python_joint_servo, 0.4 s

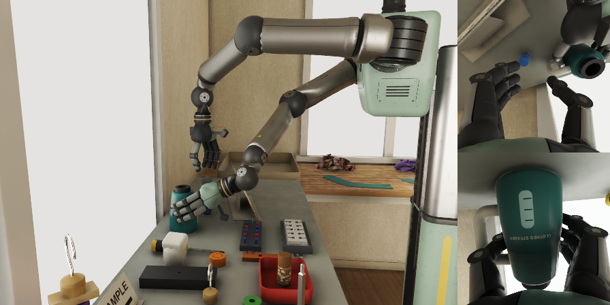R joints 63 -19 -124 46 -11 -55 39, 665 200 71, 88 14 -45, -15 99 0, 72, tips 0 -47 145, 23 46 146, 0 43 147, -23 36 146. L joints 97 7 -117 63 -69 18 41, 634 74 188, 0 -1 -100, 28 96 -1, 46, tips 0 32 145, 23 -31 146, 0 -31 147, -23 -31 146. Torso joints 890. Base. Camera 224 1163 436, 28 -95 -17, -96 -28 0
right.servo_j([1.105, -0.335, -2.169, 0.806, -0.201, -0.958, 0.688])
right.gripper.move(0.072)
right.move_thumb(0.000, -0.047, 0.145)
right.move_index(0.023, 0.046, 0.146)
right.move_middle(0.000, 0.043, 0.147)
right.move_ring(-0.023, 0.036, 0.146)
left.servo_j([1.692, 0.129, -2.042, 1.104, -1.200, 0.315, 0.722])
left.gripper.move(0.046)
left.move_thumb(0.000, 0.032, 0.145)
left.move_index(0.023, -0.031, 0.146)
left.move_middle(0.000, -0.031, 0.147)
left.move_ring(-0.023, -0.031, 0.146)
torso.move(0.890)
base.move(0.000, 0.000, 0.000)

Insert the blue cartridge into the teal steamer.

right.servo_j([1.102, -0.340, -2.170, 0.798, -0.203, -0.960, 0.685])
right.gripper.move(0.057)
right.move_thumb(0.000, -0.005, 0.134)
right.move_index(0.023, 0.017, 0.141)
right.move_middle(0.000, 0.015, 0.142)
right.move_ring(-0.023, 0.019, 0.143)
left.servo_j([1.579, -0.029, -2.112, 0.873, -1.140, 0.340, 0.629])
left.gripper.move(0.047)
left.move_thumb(0.000, 0.033, 0.144)
